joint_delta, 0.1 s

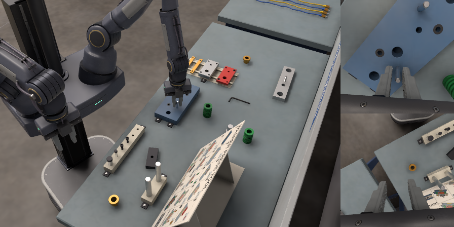R joints -16 19 -5 89 -18 77 17, 459 -197 350, 0 0 -100, 2 100 0, 35. L joints 27 34 -2 120 -47 22 -17, 347 347 58, 0 -1 -100, 52 85 0, 17. Torso joints 584. Base. Camera 1139 -385 1165, -51 44 -74, 66 75 0

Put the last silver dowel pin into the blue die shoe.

R500500500501500499500500 L503492508499508510493505 B500500500
